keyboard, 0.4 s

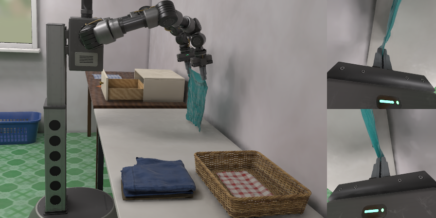R 245 326 2063, 23 97 5, 95 -24 21, 2. L 182 338 2343, 25 97 -5, -94 23 -24, 2. Base. Camera 666, 1 24 97, 100 -6 0

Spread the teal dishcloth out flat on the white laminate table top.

R> a20 f36 s4 l1 L> a14 f34 s3 l2
